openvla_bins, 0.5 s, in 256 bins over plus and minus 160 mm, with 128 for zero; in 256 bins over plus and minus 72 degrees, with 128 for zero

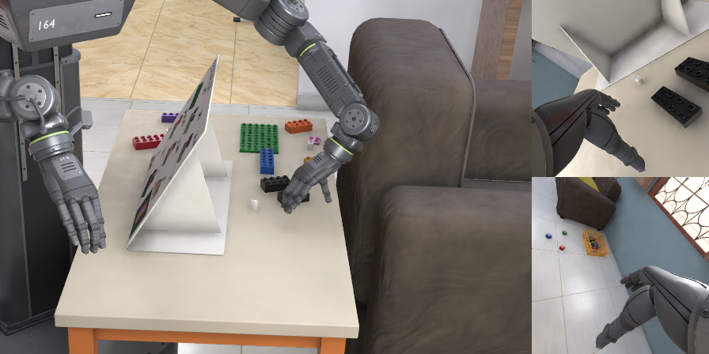R -274 78 1320, -5 89 45, 65 38 -66, 81, tips 13 -10 103, 18 89 104, 3 90 105, -11 90 102, -24 88 86. L 86 52 1854, -6 89 46, 92 -13 36, 81, tips 13 10 103, 18 -89 104, 3 -90 105, -11 -90 102, -24 -88 86. Base. Camera 923, 5 -89 -45

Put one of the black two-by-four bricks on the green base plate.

128 128 128 128 128 128 255 128 128 128 128 128 128 128 128 128 128 128 128 128 128 128 121 111 148 128 125 126 255 128 128 128 128 128 128 128 128 128 128 128 128 128 128 128 128 128 128
